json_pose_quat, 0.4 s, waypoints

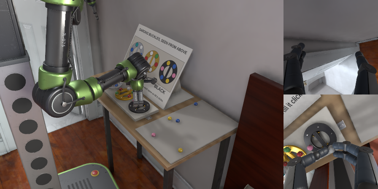R 332 -88 56, 1 -1 -100, -35 -94 1, 9, tips 0 -13 129, 12 13 130, -12 12 130. L 451 762 259, 41 63 -66, -16 -66 -73, 126, tips 0 75 145, 12 -74 147, -12 -74 147. Base. Camera -102 -991 749, 38 75 -54, 89 -45 -1
{"right": {"position": [0.332, -0.088, 0.056], "rotation": [0.005, 0.984, -0.180, 0.004], "gripper": 0.009, "thumb": [0.000, -0.013, 0.129], "index": [0.012, 0.013, 0.130], "middle": [-0.012, 0.012, 0.130]}, "left": {"position": [0.451, 0.762, 0.259], "rotation": [0.378, -0.897, 0.159, -0.164], "gripper": 0.126, "thumb": [0.000, 0.075, 0.145], "index": [0.012, -0.074, 0.147], "middle": [-0.012, -0.074, 0.147]}, "base": [0.000, 0.000, 0.000]}

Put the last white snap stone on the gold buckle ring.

{"right": {"position": [0.309, 0.015, 0.055], "rotation": [0.001, 0.989, -0.148, 0.000], "gripper": 0.005, "thumb": [0.000, -0.012, 0.129], "index": [0.012, 0.011, 0.130], "middle": [-0.012, 0.011, 0.130]}, "left": {"position": [0.452, 0.762, 0.259]}}
